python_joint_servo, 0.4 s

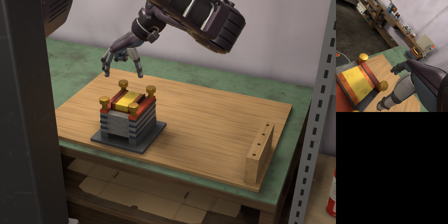R joints 44 32 -63 85 84 -64 -61, 448 -48 158, 0 0 -100, -10 99 0, 75, tips 13 -5 104, 20 81 106, 5 84 105, -8 34 56, -18 33 51. Torso joints 855. Base. Camera -607 -414 700, 84 19 -51, 23 -97 1
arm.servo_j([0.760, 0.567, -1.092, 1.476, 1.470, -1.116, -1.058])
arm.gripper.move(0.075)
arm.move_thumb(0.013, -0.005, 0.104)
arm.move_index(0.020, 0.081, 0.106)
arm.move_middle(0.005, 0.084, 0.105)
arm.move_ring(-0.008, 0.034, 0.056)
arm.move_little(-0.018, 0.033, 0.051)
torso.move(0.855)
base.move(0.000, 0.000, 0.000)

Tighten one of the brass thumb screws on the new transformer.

arm.servo_j([0.774, 0.659, -1.095, 1.452, 1.607, -1.215, -1.316])
arm.gripper.move(0.040)
arm.move_thumb(0.013, 0.014, 0.105)
arm.move_index(0.020, 0.064, 0.105)
arm.move_middle(0.005, 0.065, 0.105)
arm.move_ring(-0.008, 0.033, 0.056)
arm.move_little(-0.018, 0.033, 0.050)
